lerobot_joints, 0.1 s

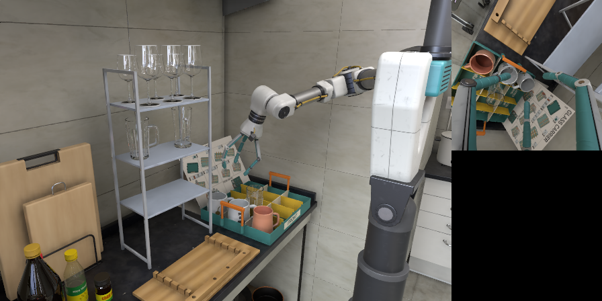R joints 78 49 -98 120 55 -69 71, 591 -137 293, 36 10 -93, 92 11 37, 83, tips 0 -48 200, 41 24 199, -41 24 200. Torso joints 547. Base. Camera -143 823 746, 60 -74 -31, -77 -63 1
{"j1.pos": 77.9, "j2.pos": 48.5, "j3.pos": -97.6, "j4.pos": 119.7, "j5.pos": 54.7, "j6.pos": -69.2, "j7.pos": 71.3, "grip.pos": 47, "thumb_x.pos": 0.0, "thumb_y.pos": -47.9, "thumb_z.pos": 199.6, "index_x.pos": 41.4, "index_y.pos": 23.8, "index_z.pos": 199.0, "middle_x.pos": -40.9, "middle_y.pos": 24.1, "middle_z.pos": 199.6, "t1.pos": 547.3, "forward.pos": 0.0, "left.pos": 0.0, "turn_left.pos": 0.0}

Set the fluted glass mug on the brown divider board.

{"j1.pos": 78.1, "j2.pos": 45.6, "j3.pos": -97.4, "j4.pos": 125.2, "j5.pos": 46.1, "j6.pos": -71.3, "j7.pos": 77.5, "grip.pos": 47, "thumb_x.pos": 0.0, "thumb_y.pos": -47.1, "thumb_z.pos": 199.9, "index_x.pos": 41.8, "index_y.pos": 23.9, "index_z.pos": 199.0, "middle_x.pos": -41.3, "middle_y.pos": 23.7, "middle_z.pos": 200.1, "t1.pos": 547.1, "forward.pos": -0.1, "left.pos": 0.0, "turn_left.pos": 0.0}
